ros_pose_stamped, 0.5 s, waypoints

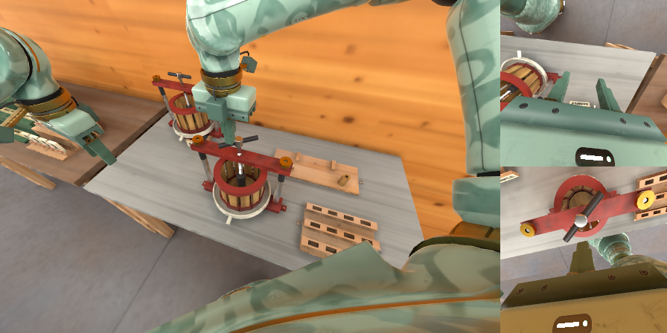R 429 -75 1126, 0 0 -100, -62 -78 0, 0. L 505 229 1094, 0 0 -100, 71 70 0, 50. Base. Camera 130 -24 1392, 59 -20 -78, -32 -95 0
right_pose: {position: {x: 0.4292, y: -0.0752, z: 1.1257}, orientation: {x: -0.944, y: 0.330, z: 0.000, w: 0.000}}
right_gripper: {position: 0.0000}
left_pose: {position: {x: 0.5050, y: 0.2286, z: 1.0939}, orientation: {x: -0.385, y: -0.923, z: -0.001, w: 0.002}}
left_gripper: {position: 0.0501}
base: {forward: 0.0000, left: 0.0000, turn_left: 0.000}

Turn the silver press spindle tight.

right_pose: {position: {x: 0.4254, y: -0.0793, z: 1.0898}, orientation: {x: -0.945, y: 0.326, z: 0.000, w: 0.000}}
left_pose: {position: {x: 0.5051, y: 0.2285, z: 1.0938}, orientation: {x: -0.384, y: -0.923, z: -0.001, w: 0.002}}
base: {forward: -0.0001, left: 0.0001, turn_left: 0.000}
